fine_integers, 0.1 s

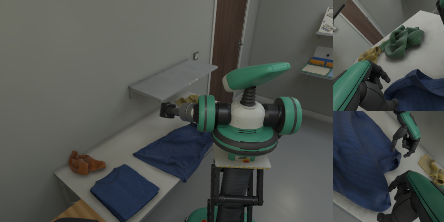R 495 54 33, 2 3 -100, 50 86 3, 34, tips 15 13 124, 15 80 126, 6 44 74, -10 41 66, -21 39 60. L 583 234 43, 23 -11 -97, -88 41 -25, 25, tips 15 -19 124, 15 -74 125, 6 -44 74, -10 -40 66, -21 -39 60. Base. Camera -1038 305 1170, 84 8 -53, 8 -100 -2
49533,5395,3299,8189,30243,492,3383,1494,1313,12403,1498,8023,12554,607,4369,7429,-974,4054,6570,-2134,3928,5952,58308,23444,4333,-16031,25222,-3300,2469,1508,-1911,12434,1518,-7398,12520,642,-4362,7419,-991,-3986,6608,-2121,-3865,5984,0,0,0

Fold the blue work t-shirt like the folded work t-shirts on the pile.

49481,5403,2183,8194,30212,523,3417,1505,1289,12402,1500,8013,12555,604,4370,7439,-977,4055,6535,-2087,3940,5889,58334,23314,3209,-16067,25240,-3295,2471,1521,-1887,12435,1515,-7401,12518,641,-4363,7429,-997,-3982,6593,-2091,-3860,5991,-5,13,-2
